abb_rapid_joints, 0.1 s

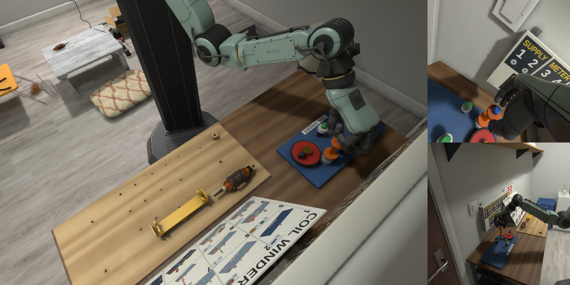R joints -39 34 86 -12 -83 17, 641 421 145, 2 0 -100, 94 34 2, 42, tips 19 26 148, 31 87 150, 9 87 150, -13 48 79. Torso joints 697. Base. Camera 902 35 673, -54 9 -84, 23 97 -5
MoveAbsJ [-39.0,33.9,85.7,-12.1,-83.1,16.5], vmax, fine, tool0;
g_MoveTo 42.2;
Set_thumb [19.3,25.6,148.1];
Set_index [30.8,86.7,150.4];
Set_middle [8.6,87.1,150.0];
Set_ring [-13.3,48.3,79.1];
Set_torso [697.2];
Set_base [0.0,0.0,0.0];

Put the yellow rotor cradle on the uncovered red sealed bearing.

MoveAbsJ [-39.0,34.1,85.9,-12.1,-83.4,16.5], vmax, fine, tool0;
g_MoveTo 42.6;
Set_thumb [19.4,25.1,148.1];
Set_index [30.8,86.3,150.6];
Set_middle [8.6,87.0,150.1];
Set_ring [-13.3,48.3,79.5];
Set_base [0.1,0.0,0.0];
